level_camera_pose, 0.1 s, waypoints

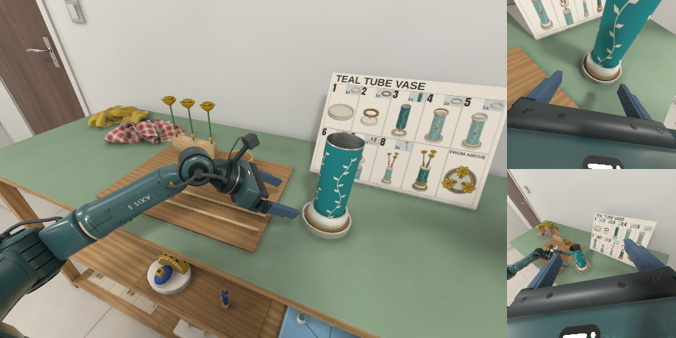R 378 -39 137, -26 29 92, 96 -5 29, 110. L 67 344 395, 83 52 19, 22 0 -97, 98. Base. Head 14 34. Camera 417, 0 56 83, 100 0 0
R594490284474529592596495529110 L517586349583552519522500403098 B500500500 E500500

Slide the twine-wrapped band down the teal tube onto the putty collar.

L508585358580551531535501406098 E498500
